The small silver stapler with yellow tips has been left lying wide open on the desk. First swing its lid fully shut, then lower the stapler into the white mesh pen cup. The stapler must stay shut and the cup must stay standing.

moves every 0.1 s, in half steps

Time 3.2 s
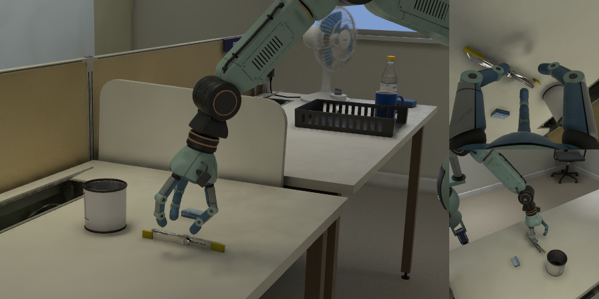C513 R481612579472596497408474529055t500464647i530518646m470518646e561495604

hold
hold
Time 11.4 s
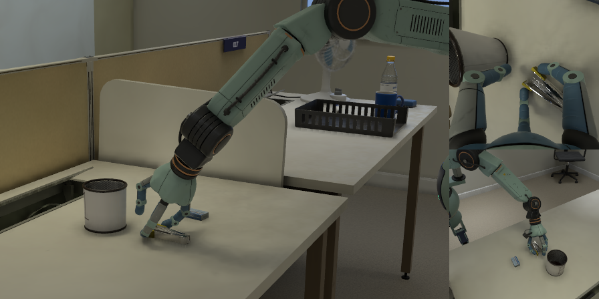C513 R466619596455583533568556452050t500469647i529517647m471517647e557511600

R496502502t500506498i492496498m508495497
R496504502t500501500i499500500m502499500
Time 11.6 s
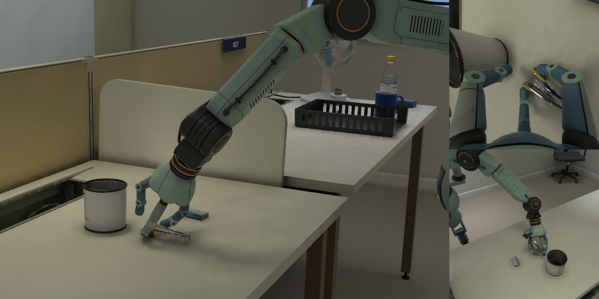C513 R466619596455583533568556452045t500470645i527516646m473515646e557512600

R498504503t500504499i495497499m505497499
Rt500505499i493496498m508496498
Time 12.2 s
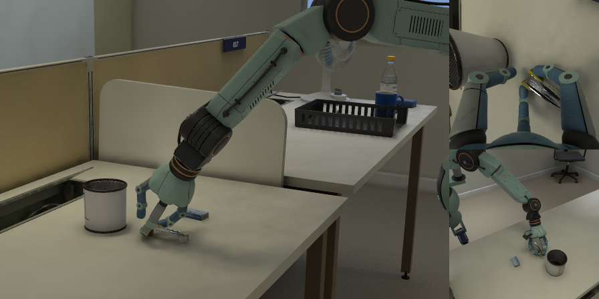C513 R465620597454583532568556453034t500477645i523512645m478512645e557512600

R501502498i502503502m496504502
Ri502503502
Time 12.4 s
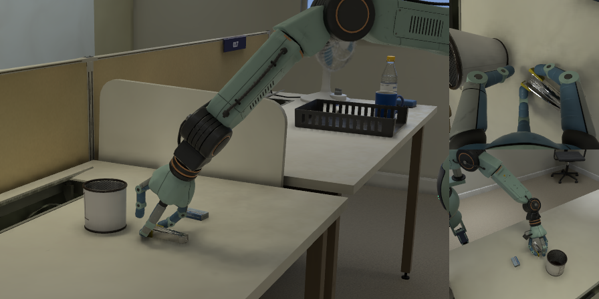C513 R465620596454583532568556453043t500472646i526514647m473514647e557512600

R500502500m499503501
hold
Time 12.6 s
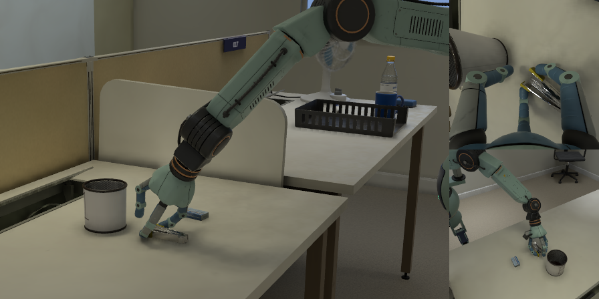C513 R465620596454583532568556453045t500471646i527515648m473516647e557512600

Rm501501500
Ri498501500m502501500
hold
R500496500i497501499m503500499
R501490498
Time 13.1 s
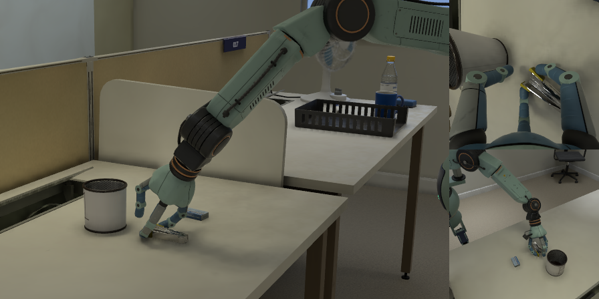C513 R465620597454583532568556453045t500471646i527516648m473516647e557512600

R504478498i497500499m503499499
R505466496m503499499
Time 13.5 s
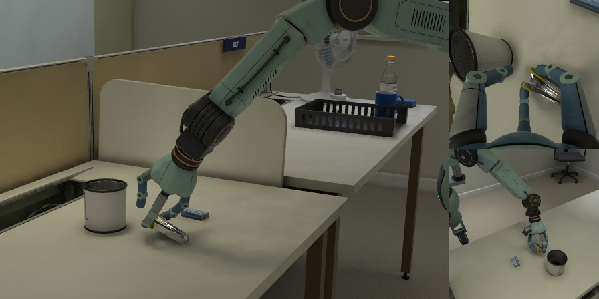C513 R467613596454583532568556453044t500471646i526516647m474516647e558506600

R519446486i497498499m504499499
R520446484i497498499m504499499
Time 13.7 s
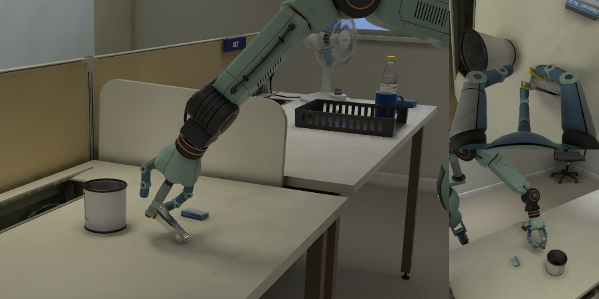C513 R469607594454583532568556453043t500471646i526516647m474515647e560500600

R522446485m503498499
R520446487m503498499
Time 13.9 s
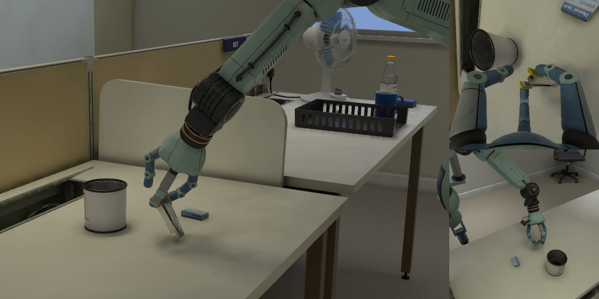C513 R471601593454583532568556453043t500471646i526515647m475515647e562494599

R514450490i496499499
R510456492
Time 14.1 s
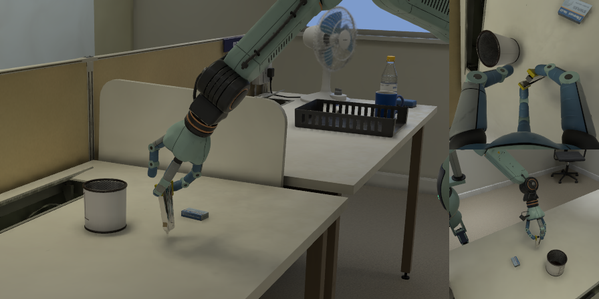C513 R473595591454583532568556453042t500471646i526515647m475514647e564490599

R506468494
R503480499
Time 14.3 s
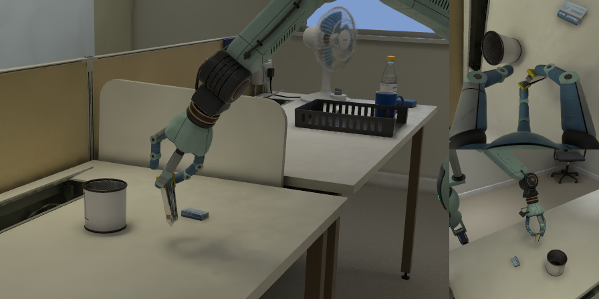C513 R473592591454583532568556453042t500471646i525515647m475514647e566487599

R500492500
R500498500
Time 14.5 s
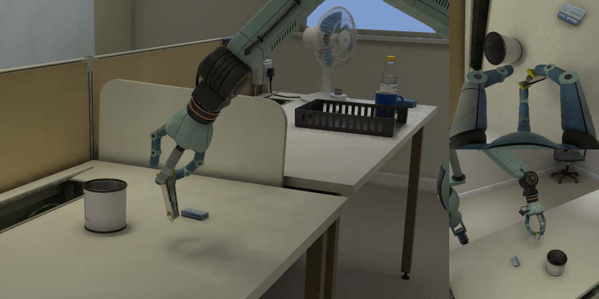C513 R474590591454583532568556453042t500471646i525515647m475514647e566486600

hold
Rm504500499
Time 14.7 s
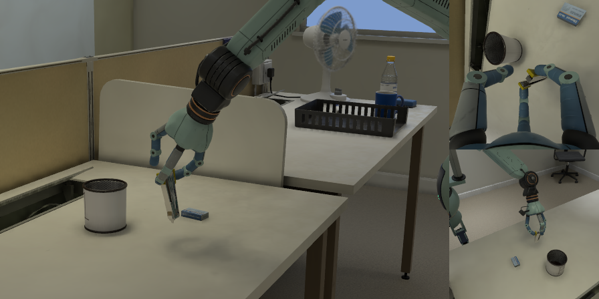C513 R474590591454583532568556453042t500471646i525515647m475514647e566486599

hold
hold
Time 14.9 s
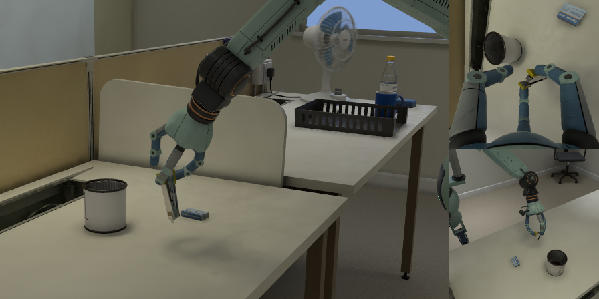C513 R474590591454583532568556453042t500471646i525515647m475515646e566486600

hold
R497494501
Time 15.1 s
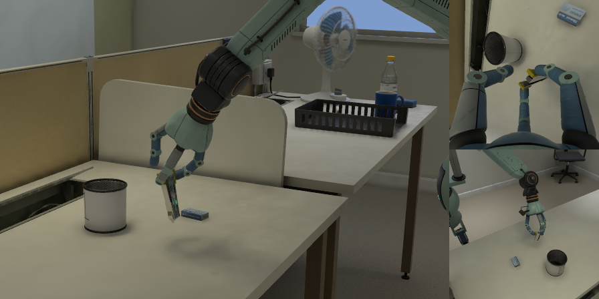C513 R474590591454583532568556453042t500471646i525515647m475515646e566486600

R496484502500498500500
R489468505500496500500
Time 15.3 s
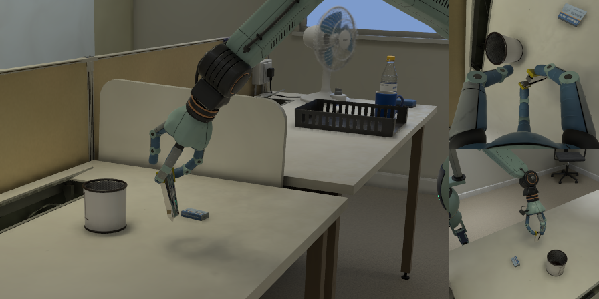C513 R473589591454583532568556453042t500471646i525515647m475515646e566486600

R482456510500494500500
R467446517502488501500
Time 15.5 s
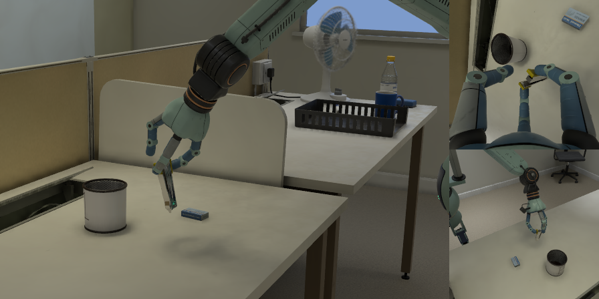C513 R471584592453583531569556455042t500471646i525515647m475515646e567484601

R454444523502484501500m503499500
R441446528501482503500
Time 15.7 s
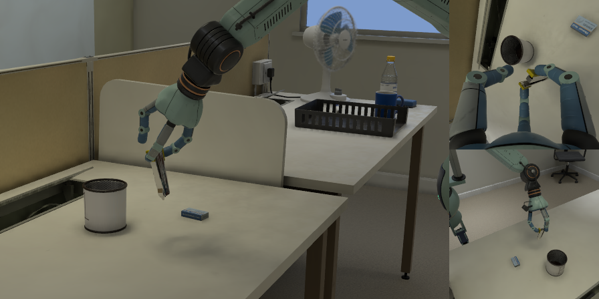C513 R466578594451582529572557459042t500471646i525514647m475515647e567482603

R434458531501480503500
R429468535502478504500
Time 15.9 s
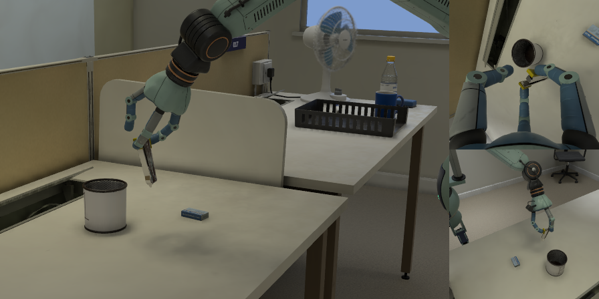C513 R459573597449582525574557465042t500471646i525515647m475515647e565484606

R428476534501478506500
R433488533501482506500m502499499
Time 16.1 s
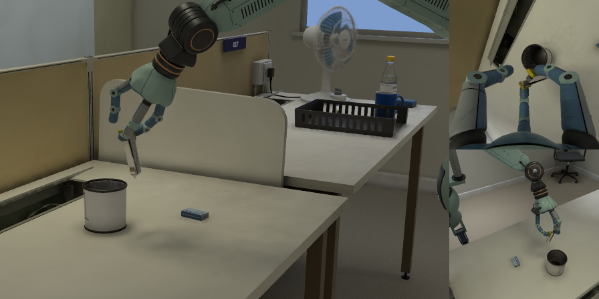C513 R451571601445581521576558471042t500471646i525515647m475515647e563487609

R443496529501486503500
R452502521501488503500
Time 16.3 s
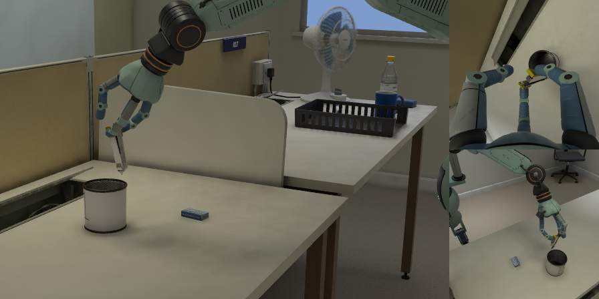C513 R444570604444581518577559475042t500471646i525515647m475514647e560493611

R463504516501492503500
R476504511501496503500i496499499m503499499
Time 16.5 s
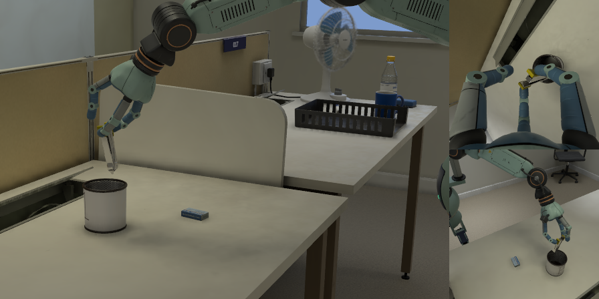C513 R440570606443580517577560478042t500471646i525515647m475514647e558497612

R486504507
R493502503499498502500
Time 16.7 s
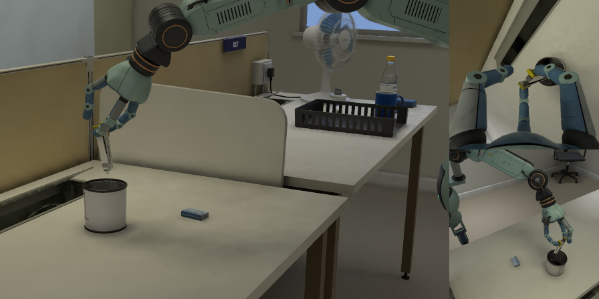C513 R438571606442580516577560479042t500471646i525514647m475514647e557500612

R499502502500498500500
Ri497499499
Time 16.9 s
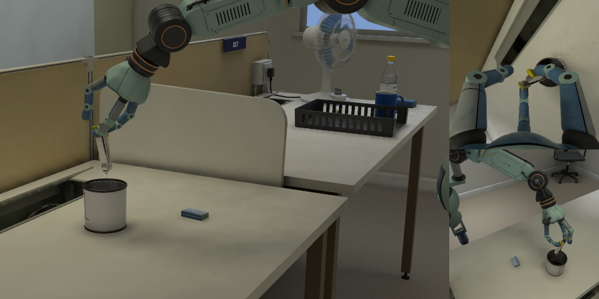C513 R438571607442580516577560479042t500471646i525514647m475514647e557500613

hold
hold
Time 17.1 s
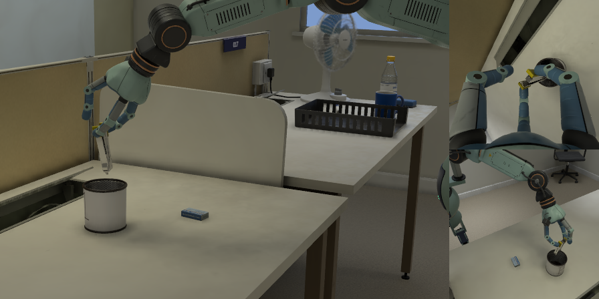C513 R438571607442580516577560479041t500471646i525514646m475514647e557500613

Rm503500499
Ri497500499
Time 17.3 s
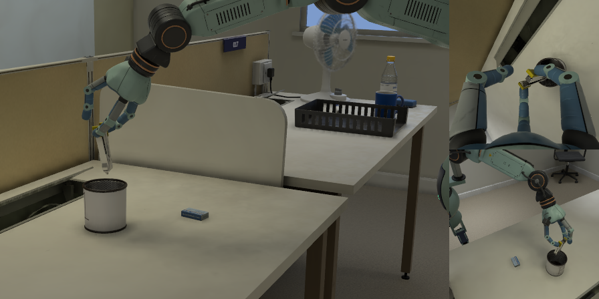C513 R438571607442580516577560479041t500471646i525514646m475514647e557500613

R500506500
R498516499i498500499
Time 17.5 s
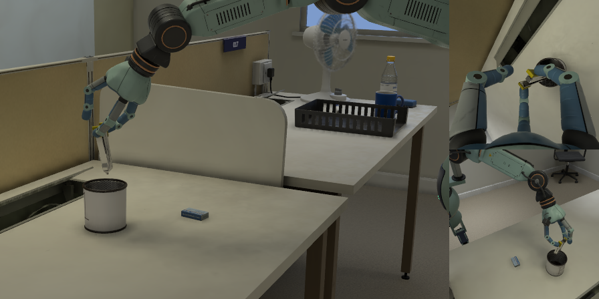C513 R438572607442580516577560479041t500471646i525514646m475514647e557500613

R498532499
R498546499m502500499
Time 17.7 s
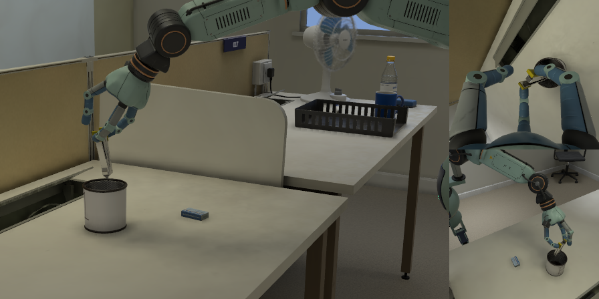C513 R438575606442580516577560479042t500471646i525514646m475514646e557502612

R500556500
R500558500
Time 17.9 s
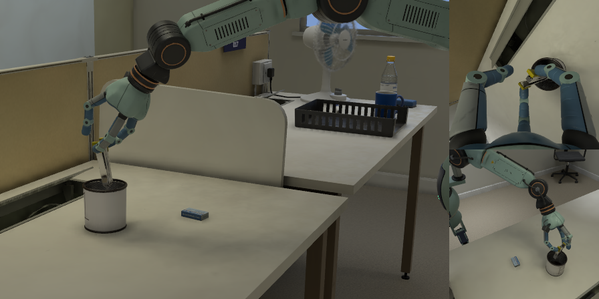C513 R438581606442580516577560479042t500471646i525515646m475515646e556505612

R500556500
R500552500
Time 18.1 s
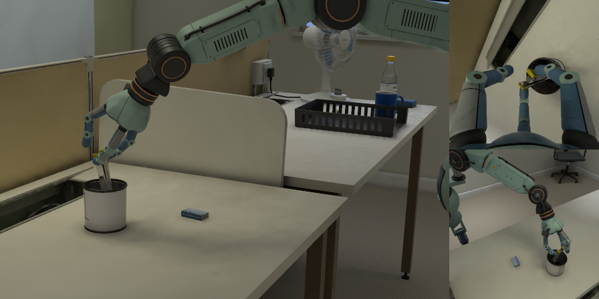C513 R438587606442580516577560479042t500471646i525515646m475515646e555509612

R500546500
R500540500
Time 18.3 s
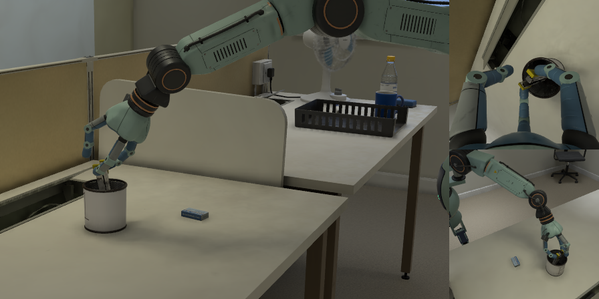C513 R438592606442580516577560479042t500471646i525515646m475515646e554512612

R500530500
R500524500i498500500
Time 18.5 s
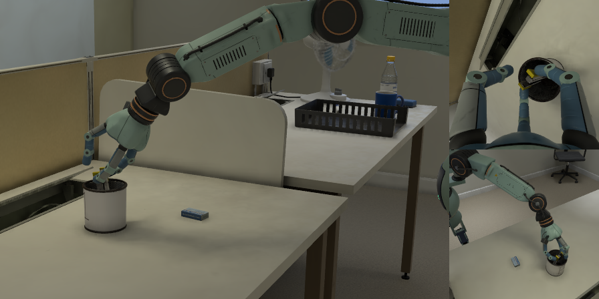C513 R438596606442580516577560479042t500471646i525515646m475515646e554514612

R500514500m503500500
R500510500
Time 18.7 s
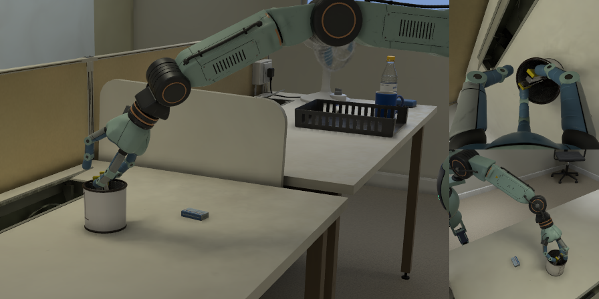C513 R438598606442580516577560479043t500471646i526515647m475515646e554516612

Ri497499500
R500502500
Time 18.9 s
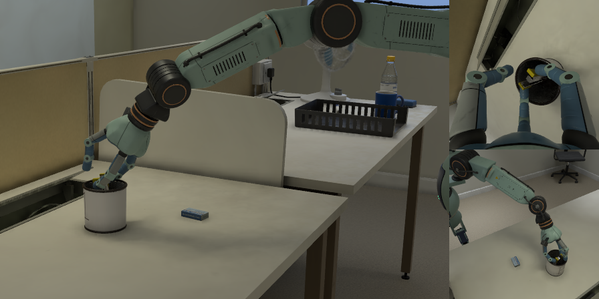C513 R438598606442580516577560479043t500471646i526515647m475515647e554516612

Rm503499499
hold
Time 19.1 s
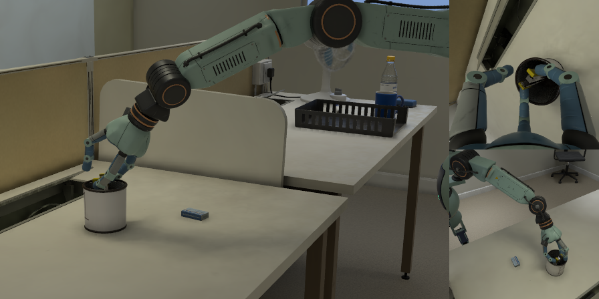C513 R438598606442580516577560479043t500471646i525515647m475515647e554516612

Rt500495500i501501499m499501499
Rt500494500i503503499m497502499
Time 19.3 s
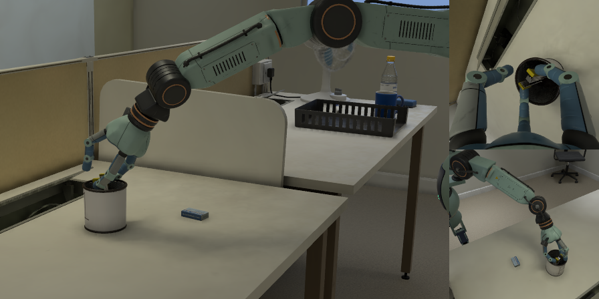C513 R438598606442580516577560479044t500470647i526515647m474515647e554516612

R500498500i504503499m496503500
Rm497502500
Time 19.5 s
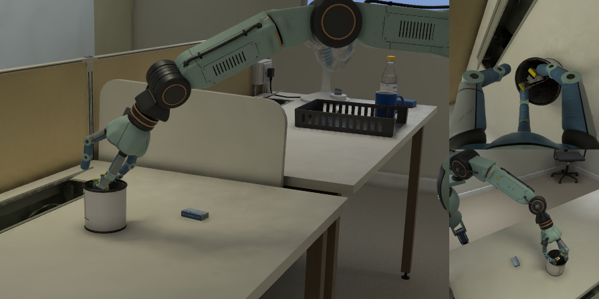C513 R438598606442580516577560479051t500465647i528517646m472517646e554516612

Ri502501500
R500498500i501500500m499500500
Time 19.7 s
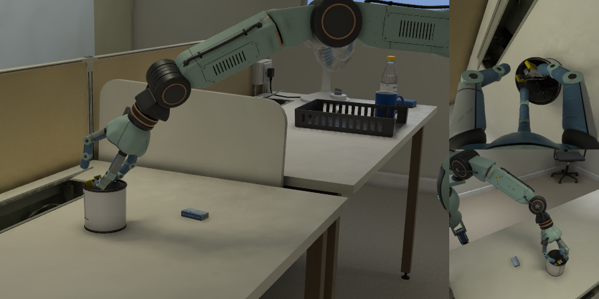C513 R438598606442580516577560479053t500465647i530518646m470518646e554516612

R500494500
R500488500
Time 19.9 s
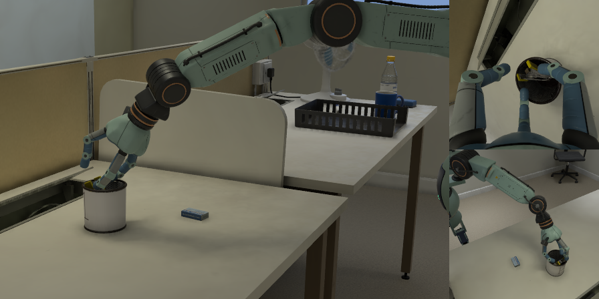C513 R438597606442580516577560479054t500465647i530518646m470518646e554516612

R500484500
R500472500
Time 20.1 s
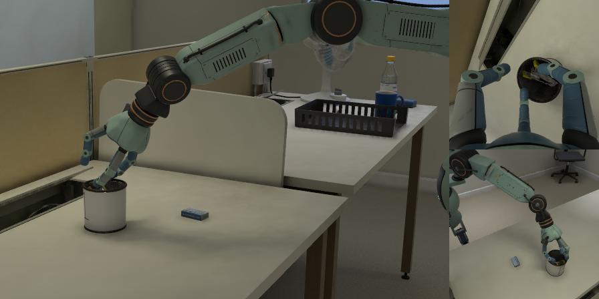C513 R438596606442580516577560479054t500465647i530518646m470518646e554514612

R503460499
R509448497
